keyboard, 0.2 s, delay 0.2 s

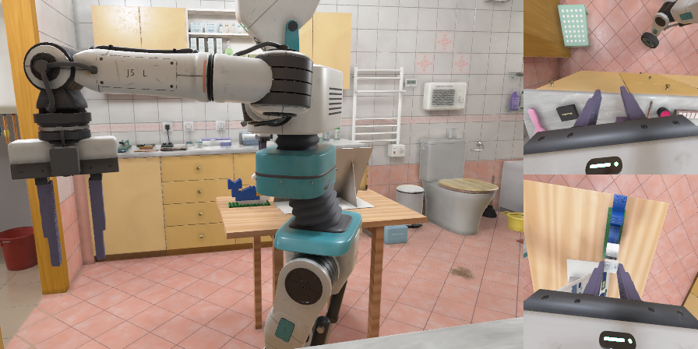R 1 292 1693, 0 100 0, -18 0 98, 30. L -270 214 514, 0 100 0, 93 0 37, 46. Base. Camera 475, 0 19 98, 100 1 0

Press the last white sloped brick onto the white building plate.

R> x9
